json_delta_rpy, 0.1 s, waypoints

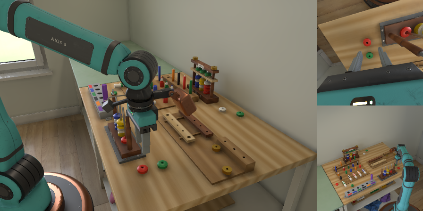R 402 -347 853, 0 1 -100, 19 98 1, 46. Base. Camera 134 -838 1258, 49 74 -45, 83 -56 -1

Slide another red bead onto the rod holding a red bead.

{"arm": {"position": {"x": -8.5, "y": -8.0, "z": -35.7}, "rotation": {"roll": -0.3, "pitch": 0.3, "yaw": 0.4}}, "base": {"forward": 0.0, "left": -0.8, "turn_left": 0.0}}
